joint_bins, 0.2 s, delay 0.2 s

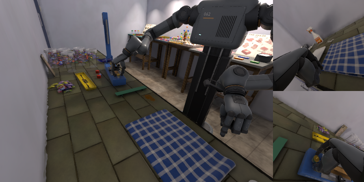R joints 9 61 -29 110 21 -73 78, 551 -387 74, 0 1 -100, 81 -59 0, 15, tips 17 25 124, 25 68 125, 6 44 74, -13 40 67. L joints 15 43 -43 104 -15 -71 84, 599 252 72, 31 15 -94, -85 -40 -34, 0, tips 24 -44 81, 24 -47 124, 6 -44 75, -13 -41 67. Torso joints 660. Base. Camera 1031 228 395, -64 -59 -50, -69 72 4

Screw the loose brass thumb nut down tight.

125 134 129 129 134 143 112 38 128 128 128 128 128 128 128 128 128 128 128 128 128 128 128 128 128 128 128 0 128 128 128 128 128 128 128 128 128 128 128 128 128 128 128 128
